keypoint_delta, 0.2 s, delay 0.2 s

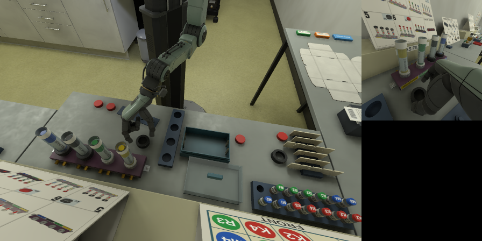R -148 574 326, 16 87 -47, -95 0 -33, 43, tips 19 14 149, 19 99 150, 8 53 89, -13 49 79. Base. Camera 622, 1 82 57, 100 -2 0

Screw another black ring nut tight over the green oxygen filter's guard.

R501524499495500499504500502t500502500i500497500m500500500r500500500 B500500500
